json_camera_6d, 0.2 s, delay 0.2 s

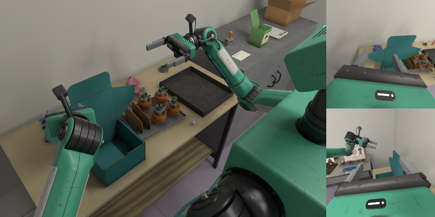R -15 -184 844, -82 42 -37, -57 -63 53, 110. L -280 7 691, -50 -26 83, 86 -22 45, 72. Base. Camera 906, 4 -74 -68
{"right": {"position": [-0.015, -0.184, 0.844], "rotation": [0.008, -0.652, -0.758, -0.567, -0.628, 0.534], "gripper": 0.110}, "left": {"position": [-0.280, 0.007, 0.691], "rotation": [-0.067, -0.940, -0.335, 0.862, -0.224, 0.454], "gripper": 0.072}, "base": [0.000, 0.000, 0.000]}

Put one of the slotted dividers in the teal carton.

{"right": {"position": [-0.014, -0.184, 0.844], "rotation": [0.011, -0.652, -0.758, -0.567, -0.628, 0.533], "gripper": 0.110}, "left": {"position": [-0.272, -0.005, 0.792], "rotation": [-0.161, -0.956, -0.246, 0.850, -0.262, 0.458], "gripper": 0.059}, "base": [0.000, 0.000, 0.000]}
